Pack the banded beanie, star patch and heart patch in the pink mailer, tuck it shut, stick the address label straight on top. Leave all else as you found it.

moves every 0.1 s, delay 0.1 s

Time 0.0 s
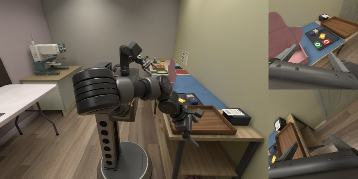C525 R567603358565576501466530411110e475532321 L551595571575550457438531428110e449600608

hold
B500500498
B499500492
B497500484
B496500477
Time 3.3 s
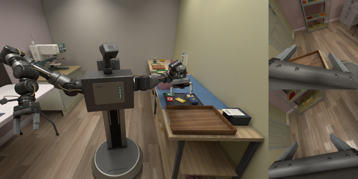C525 R369603365517576438406531512110e314530445 L573595431476550417415531543110e584600540

R501500499 B498501489
Re497504497 L501500501 B498501497
B495501504
R500500500 B487500510
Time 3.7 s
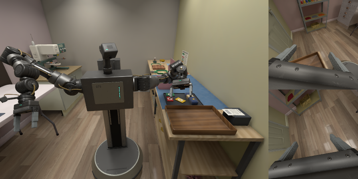C525 R367603368515576437406530514110e311532450 L572596429474550417416531545110e586600536

B478500517
B470500524
R501498503 B462499530
B455499535
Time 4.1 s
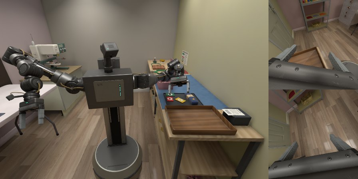C525 R371604375518576438405530510110e311532453 L573596445478550416414531541110e583600550

B450498538
R500500501 B445498542
R500500500 B439497545
L499499503 B436497546
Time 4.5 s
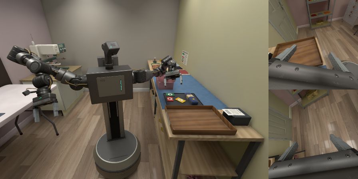C525 R381604389525577441405530499110e313532460 L574596482487550414410531531110e572600586

B433497548
B430496549
B429496550
B430496547
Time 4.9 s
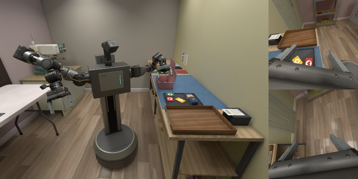C525 R392603410533576445406530485110e314532470 L568595531500550413407531518110e552600631

L500500499 B432496545
B435496543
B438497540
B444497536
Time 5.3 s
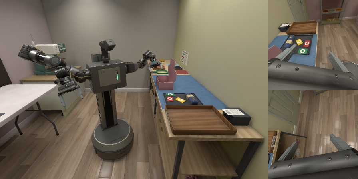C525 R398603432541576450409530472110e313532480 L556595577513550414405531504110e524600675

B448497534
B454498530
B461498523
L500500498 B469499519
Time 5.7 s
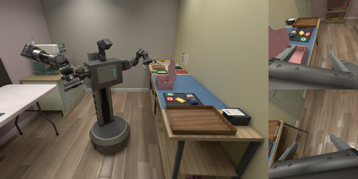C525 R400603449546576454412530463110e311532488 L542595609521550416405531494110e500600705

B477499514
R500501498 B485499509
B493499506
hold
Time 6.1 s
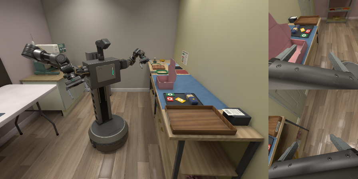C525 R400603456548576456414530459110e309532492 L536595621525550417405531490110e488600717

hold
hold
L500500500
hold
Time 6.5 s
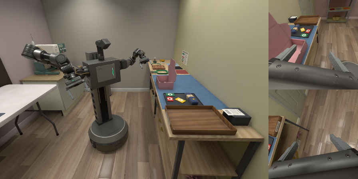C525 R400603456548576456414530459110e308532492 L536596621525550417405531490110e487600718

hold
hold
hold
hold
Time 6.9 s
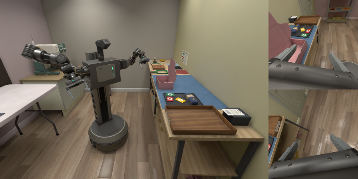C525 R401603456548576457414531459110e309532492 L536596621525550417405531490110e487600718

B501500501
B503500507
B507500517
B512500529
R502500499 L501500500 B516501540
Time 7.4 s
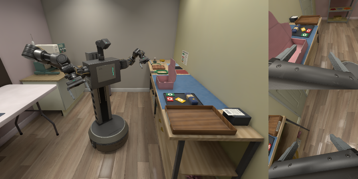C525 R406603454549576458415531457110e315532486 L536595623527550418406531488110e484600719

B520501551
R502500500 B523501558
L500501501 B526502565
B528502573
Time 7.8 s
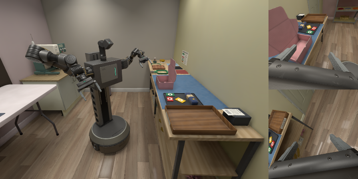C525 R429603450554576464421531447110e333532472 L538595634537550422408531476110e475600722

R501500500 B531503578
L501500500 B532503581
B534503583
B534504582
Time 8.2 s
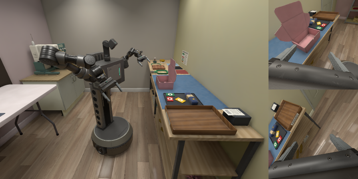C525 R471603450560576477435531431110e372531450 L536595654553550432416531456110e455601726

B534504582
B534504580
B533503574
B531503570
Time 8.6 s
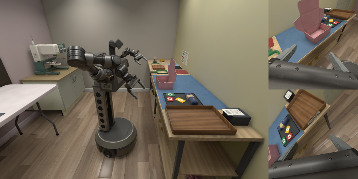C525 R516603461564576493454531417110e420531437 L529595674569550447429531437110e433601724

B528503566
B525503558
B522502549
L500500500 B518502539
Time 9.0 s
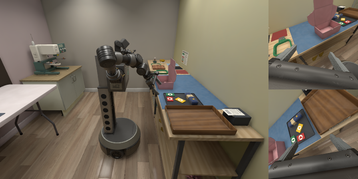C525 R551604479564577506472530409110e463531435 L520596690578550462443531424110e415601719

R498500499 B515502533
B511502524
B507502515
R498499499 L500499499
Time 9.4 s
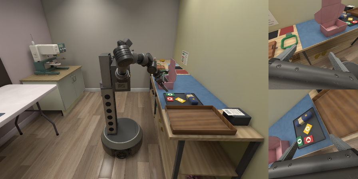C525 R568604490563577513482530406110e484532438 L515596697582550471452531418110e407601715

hold
hold
hold
hold
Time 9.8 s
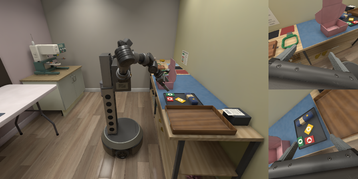C525 R568603491563576513483531406110e485532438 L514595697582550471452531418110e407600715

hold
hold
hold
hold
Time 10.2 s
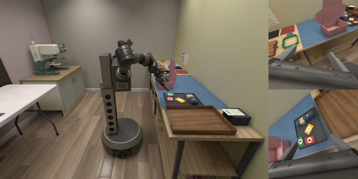C525 R569603491563576513483531406110e485532438 L514595697582550472453531418110e407600715

R500500500500500500489 B500500500
R500501497501501500500
R499503494503503500500
R498506488506505500500
R497508482509507500500
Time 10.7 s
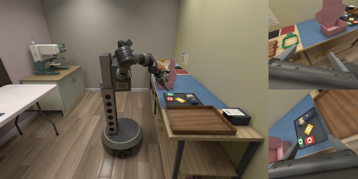C525 R569604490563576514481532407099e485534436 L514595698582550472453531418110e407600715

R497512479511509501500
R497516479513511502500
R497521484515510502500
R499524491515508503500
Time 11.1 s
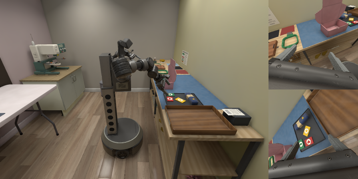C525 R568609482564575518469546417099e480549427 L514595697582550472453531418110e407600715

R501528501516505504500
R503531511516503505500
R505532523515500506500
R506530530513498507500
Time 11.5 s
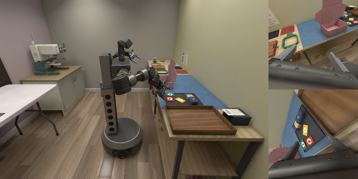C525 R568621482561573530459562433099e480571420 L514595697582550472453531418110e407600715

R506524531510496506500e540577499
R505517527507495505500e539568506
R505511527505494504500e536544510
R504512532504493505500e536531512
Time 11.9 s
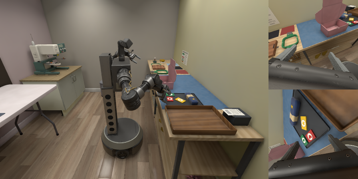C525 R570631494553572545457568441099e495597420 L514595697582550472453531418110e407600715

R505511543503490505500e547523518
R505509549500488506500e557513523
R504506548496486506500e560501526
R502503543493486505500e557490528
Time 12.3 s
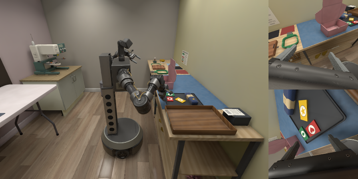C525 R572636514538575554461566436099e520607431 L514595697582550472453531418110e407600715

R501501536491487504500e552483529
R501501528488488503500e546475528
R502501519486490501500e538467526
R503501511485491500500e532462524
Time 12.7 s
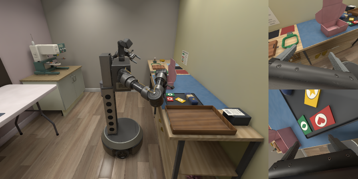C525 R572637527525583549470555422099e536601441 L514596697582550472453531418110e407601715

R504501503484492499500e523457521
R505502496483494499500e518455521
R507501491482496498500e515455521
R509501486482498497500e511459520
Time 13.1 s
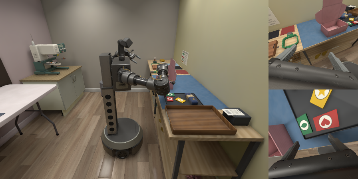C525 R574637529522592531481536409099e547583450 L514595697582550472453531418110e407600714

R511499481482499496500e507457520
R510501479483499496500e505464518
R509500481485499496500e504471517
R508500485488500497500e504478515
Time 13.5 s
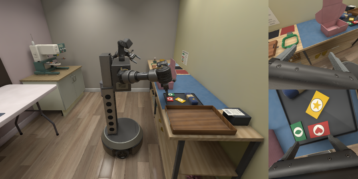C525 R578638522527596508484512402099e550566459 L514595698582550472453531418110e407600715

R505500490493500498500e501485510
R503499495496500499500e500490506
R501499498498500499500
hold
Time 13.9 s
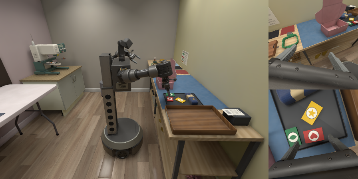C525 R581638518530595496485500401099e550559463 L514595698582550472453531418110e407600715

R500500500
hold
R500502500
R502506499e501501500
R504513499e502501502
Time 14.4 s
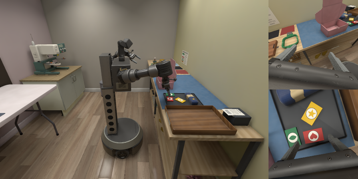C525 R581638518531595495485500401099e551559464 L514595697582550472453531418110e407600715

R506521499e503502502
R507524499500501500500e504503503
R507521498e504502505
R505516499e503499505
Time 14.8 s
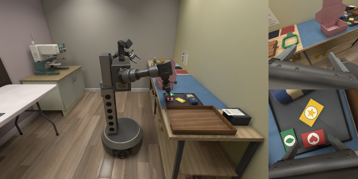C525 R583645517530595495484500401099e552560465 L514595697582550472453531418110e407600715

R503510500e501496503
R502505500e500497502
hold
hold
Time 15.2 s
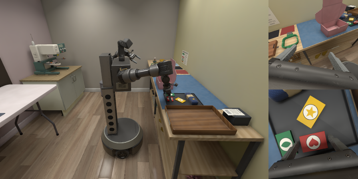C525 R585650517531595495484500401099e553559467 L514595698582550472453531418110e407600715

R500501499500500500482
hold
hold
hold
hold
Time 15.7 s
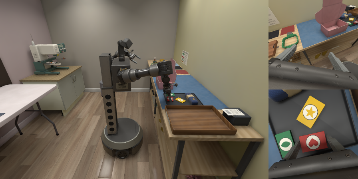C525 R585650517531595495484500401084e553559467 L514595698582550472453531418110e407600715

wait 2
R500497500
R499491500
R499483501
R498478501
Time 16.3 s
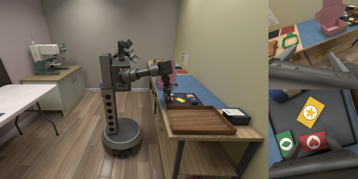C525 R585648517531595495484500401084e551557467 L514595697582550472453531418110e407600715

R498479500e492483500
R498485500e493484501
R499493500e496490501
R500498500
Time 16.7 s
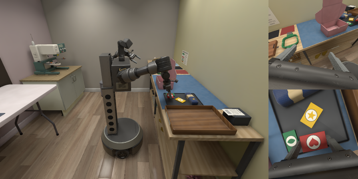C525 R584640517531595495484500401084e549551467 L514595698582550472453531418110e407600715

hold
hold
R500499503500498500500
R501497508500495500500
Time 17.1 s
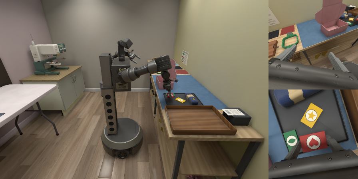C525 R584640517531595495484500401084e549551467 L514595697582550472453531418110e407600715

R502495515500492500500
R502493522500488500500
R502492528500484500500
R503491532500482500500
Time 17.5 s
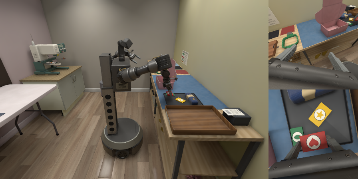C525 R585638524531595499499500400084e550550470 L514595697582550472453531418110e407600715

R503490534500481501500
R503490534500481501500e506493519
R503490534500481500500e505492518
R503489534500481500500
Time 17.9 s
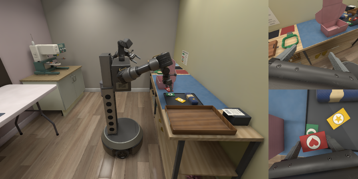C525 R585634539529595507526499404084e552547477 L514595697582550472453531418110e407600715

R502489534500481500500
R503490534501481500500
R503490534501481500500
R502490534500481500500
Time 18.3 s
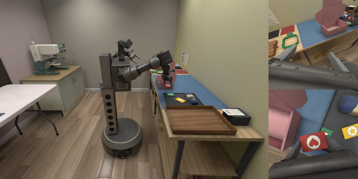C525 R586629554526595516552500415084e555545485 L514595698582550472453531418110e407600715

R502491535500481500500
R502493538500480500500e505496526
R503495540500481500500e505497530
R503497543500481500500e506499533
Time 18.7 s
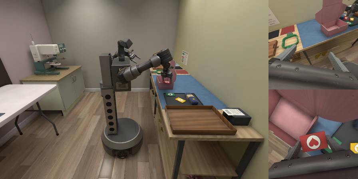C525 R587626569520596522574499433084e557544495 L514595697582550472453531418110e407600715

R503499545500481500500
R503500547501481500500
R503500547501481500500
R503499546500481500500
